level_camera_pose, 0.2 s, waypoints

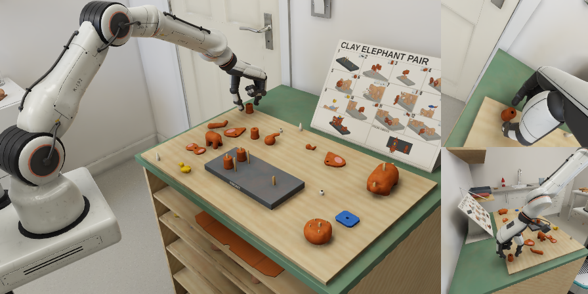R 28 679 1410, 0 100 0, 86 0 50, 25, tips 22 34 176, 22 99 178, 9 62 105, -14 57 94, -30 55 84. Base. Camera 730, -6 52 85, 99 11 0
R507670602500600500586500550025t500500500i500500500m500500500r500500500l500500500 B500500500

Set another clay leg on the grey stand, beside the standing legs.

R507672603500600500586500550024m500501500r500499499l501500500
